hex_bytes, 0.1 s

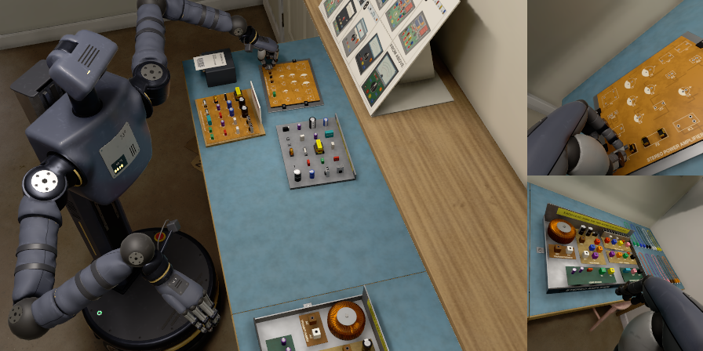R -232 1262 653, 0 100 0, 87 0 -50, 96, tips 15 -12 123, 21 106 124, 4 106 125, -13 107 122, -28 104 102. L -58 1449 1737, 0 100 0, -97 0 -24, 0, tips 15 -38 124, 16 -54 125, 7 -45 63, -10 -43 56, -22 -41 51. Base. Camera 1486, -4 77 64, 100 6 0

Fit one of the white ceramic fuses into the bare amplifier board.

8008008008008008000008008008008008008008008008008008008008008008007FE7FF80A8018027ECFFD800800800800800800800800800800800800800800800800800800
